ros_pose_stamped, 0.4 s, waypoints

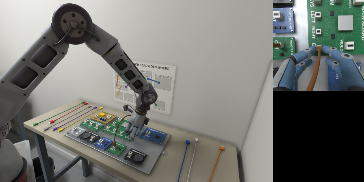R 827 -49 45, -10 27 -96, 91 41 2, 11, tips 19 -11 146, 18 15 146, -18 25 147, -18 -24 147. Base. Camera 435 -581 531, 57 74 -35, 80 -60 3
pose: {position: {x: 0.8268, y: -0.0486, z: 0.0455}, orientation: {x: -0.537, y: -0.831, z: -0.086, w: 0.118}}
gripper: {position: 0.0106}
thumb: {thumb_x: 0.0191, thumb_y: -0.0112, thumb_z: 0.1458}
index: {index_x: 0.0184, index_y: 0.0155, index_z: 0.1464}
middle: {middle_x: -0.0184, middle_y: 0.0251, middle_z: 0.1469}
ring: {ring_x: -0.0184, ring_y: -0.0245, ring_z: 0.1468}
base: {forward: 0.0000, left: 0.0000, turn_left: 0.000}

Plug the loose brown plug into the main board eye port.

pose: {position: {x: 0.8278, y: -0.0535, z: 0.0590}, orientation: {x: -0.537, y: -0.831, z: -0.085, w: 0.121}}
gripper: {position: 0.0112}
thumb: {thumb_x: 0.0193, thumb_y: -0.0121, thumb_z: 0.1449}
index: {index_x: 0.0184, index_y: 0.0148, index_z: 0.1457}
middle: {middle_x: -0.0184, middle_y: 0.0239, middle_z: 0.1470}
ring: {ring_x: -0.0184, ring_y: -0.0233, ring_z: 0.1469}
